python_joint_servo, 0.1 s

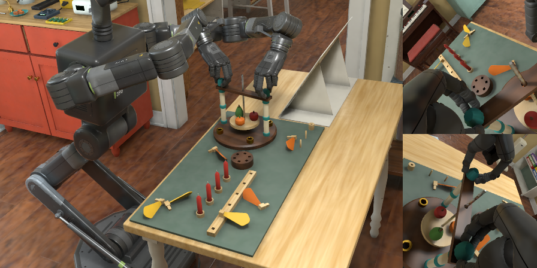R joints 112 -22 -85 84 75 -114 125, 365 183 197, 0 0 -100, 91 -42 0, 22, tips 14 26 125, 24 64 125, 7 62 126, -10 43 56, -22 41 51. L joints 95 35 -70 70 117 -93 -65, 538 155 197, 0 0 -100, 25 97 0, 22, tips 16 -27 124, 25 -63 126, 7 -63 126, -10 -43 56, -22 -42 51. Torso joints 212. Base. Camera 1084 -1247 955, -42 74 -52, 89 45 -8
right.servo_j([1.957, -0.379, -1.487, 1.475, 1.302, -1.992, 2.188])
right.gripper.move(0.022)
right.move_thumb(0.014, 0.026, 0.125)
right.move_index(0.024, 0.064, 0.125)
right.move_middle(0.007, 0.062, 0.126)
right.move_ring(-0.010, 0.043, 0.056)
right.move_little(-0.022, 0.041, 0.051)
left.servo_j([1.664, 0.608, -1.219, 1.223, 2.034, -1.620, -1.128])
left.gripper.move(0.022)
left.move_thumb(0.016, -0.027, 0.124)
left.move_index(0.025, -0.063, 0.126)
left.move_middle(0.007, -0.063, 0.126)
left.move_ring(-0.010, -0.043, 0.056)
left.move_little(-0.022, -0.042, 0.051)
torso.move(0.212)
base.move(0.000, 0.000, 0.000)

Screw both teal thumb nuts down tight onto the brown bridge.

right.servo_j([1.992, -0.380, -1.500, 1.470, 1.336, -1.971, 2.194])
right.gripper.move(0.024)
right.move_index(0.024, 0.066, 0.125)
right.move_middle(0.007, 0.065, 0.126)
right.move_ring(-0.010, 0.043, 0.055)
right.move_little(-0.021, 0.041, 0.051)
left.servo_j([1.670, 0.615, -1.218, 1.236, 2.031, -1.612, -1.097])
left.gripper.move(0.024)
left.move_thumb(0.016, -0.025, 0.124)
left.move_index(0.025, -0.065, 0.126)
left.move_middle(0.007, -0.065, 0.126)
left.move_little(-0.021, -0.041, 0.051)
torso.move(0.210)
